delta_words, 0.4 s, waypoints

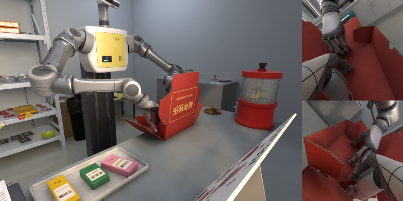R 29 326 716, 19 96 -22, 76 -1 65, 0, tips 17 42 134, 26 55 136, 7 56 134, -11 57 131. L 112 348 841, 0 100 -2, 43 2 90, 99, tips 9 7 134, 25 -107 136, 7 -110 135, -12 -109 131. Base. Camera 1165, 0 25 97, 100 0 0

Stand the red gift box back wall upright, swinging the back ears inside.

R left 1 down 27 away 1 tipnear 6 ccw 5 tipright 6t502520493i496488495m500496498r500498499 L right 1 down 8 away 2 tipaway 0 close 15t500492501i500501500m500503501r500500500 B500500500
